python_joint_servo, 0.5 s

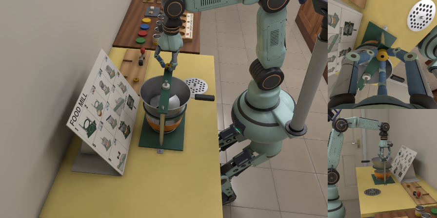R joints 6 -1 91 1 79 -165, 409 -40 232, 0 0 -100, -93 36 0, 23, tips 0 -20 146, 17 10 146, -16 9 147. Torso joints 161. Base. Camera 682 814 882, -21 -67 -71, -97 26 4
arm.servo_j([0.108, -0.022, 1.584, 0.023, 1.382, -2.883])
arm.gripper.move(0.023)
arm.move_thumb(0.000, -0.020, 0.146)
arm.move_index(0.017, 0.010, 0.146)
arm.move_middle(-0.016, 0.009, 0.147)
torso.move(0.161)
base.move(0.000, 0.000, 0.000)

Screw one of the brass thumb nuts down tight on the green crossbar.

arm.servo_j([0.109, -0.022, 1.583, 0.020, 1.381, -1.978])
arm.gripper.move(0.008)
arm.move_thumb(0.000, -0.010, 0.142)
arm.move_index(0.006, 0.003, 0.140)
arm.move_middle(-0.005, 0.001, 0.141)
